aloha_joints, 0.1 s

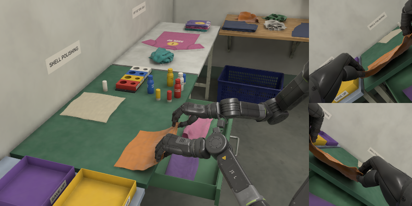R joints 26 17 -43 111 -23 -60 50, 548 -53 876, 61 6 -79, 79 8 61, 0, tips 16 43 123, 21 56 125, 4 53 125, -13 50 122, -28 52 110. L joints 34 39 -48 115 -7 -58 59, 550 147 878, 55 -6 -83, -83 9 -55, 0, tips 16 -42 126, 21 -54 127, 4 -48 126, -13 -47 122, -27 -49 110. Torso joints 269. Base. Camera 321 924 1553, 27 -82 -50, -95 -31 -1
[0.591, 0.672, -0.837, 2.015, -0.127, -1.014, 1.032, 0.00, 0.016, -0.042, 0.126, 0.021, -0.054, 0.127, 0.004, -0.048, 0.126, -0.013, -0.047, 0.122, -0.027, -0.049, 0.110, 0.462, 0.294, -0.758, 1.934, -0.402, -1.046, 0.867, 0.00, 0.016, 0.043, 0.123, 0.021, 0.056, 0.125, 0.004, 0.053, 0.125, -0.013, 0.050, 0.122, -0.028, 0.052, 0.110, 0.269, 0.000, 0.000, 0.000]

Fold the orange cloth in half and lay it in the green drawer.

[0.646, 0.674, -0.836, 2.044, -0.030, -1.090, 0.989, 0.01, 0.017, -0.060, 0.120, 0.020, -0.042, 0.122, 0.004, -0.043, 0.124, -0.013, -0.048, 0.122, -0.027, -0.049, 0.110, 0.519, 0.299, -0.756, 1.967, -0.301, -1.143, 0.817, 0.00, 0.016, 0.051, 0.120, 0.021, 0.048, 0.123, 0.004, 0.051, 0.124, -0.013, 0.050, 0.122, -0.028, 0.052, 0.110, 0.270, 0.000, 0.000, 0.000]
